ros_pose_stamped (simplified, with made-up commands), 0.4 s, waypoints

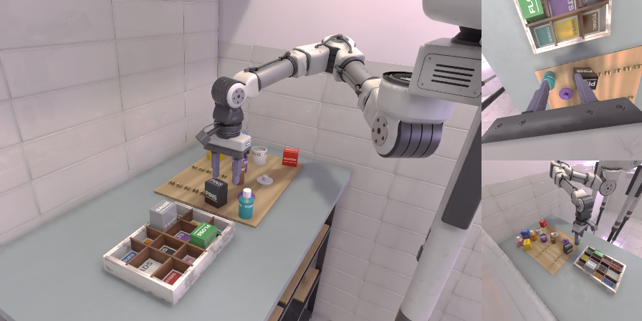R 613 101 137, 0 0 -100, 99 16 0, 50. Base. Camera 140 711 562, 52 -74 -44, -80 -60 6
pose: {position: {x: 0.6125, y: 0.1013, z: 0.1373}, orientation: {x: 0.649, y: 0.761, z: -0.001, w: 0.001}}
gripper: {position: 0.0498}
base: {forward: 0.0000, left: 0.0000, turn_left: 0.000}

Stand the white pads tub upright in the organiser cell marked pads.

pose: {position: {x: 0.6617, y: -0.0423, z: 0.1404}, orientation: {x: 0.649, y: 0.761, z: -0.002, w: 0.002}}
base: {forward: -0.0003, left: 0.0001, turn_left: 0.000}
